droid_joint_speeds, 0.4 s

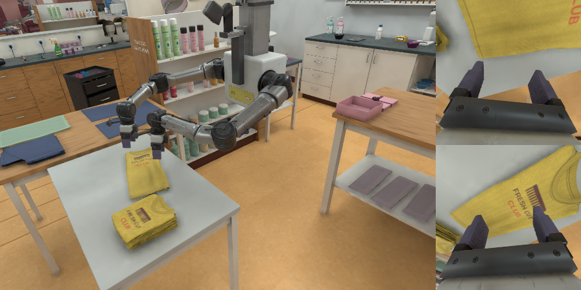R joints 82 30 -89 70 81 -76 -104, 671 -199 148, 15 6 -99, -57 -81 -13, 78. L joints 70 8 -71 76 57 -98 26, 595 -6 145, 15 5 -99, -57 -81 -13, 79. Torso joints 318. Base. Camera 989 1085 831, -48 -71 -51, -81 58 -5

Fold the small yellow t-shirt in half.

[0.03, -0.39, 0.01, -0.61, 0.13, -0.19, -0.66, 0.12, -0.01, -0.30, 0.11, -0.31, 0.05, -0.10, 0.39, 0.12, 0.000, 0.000, 0.000, 0.000]
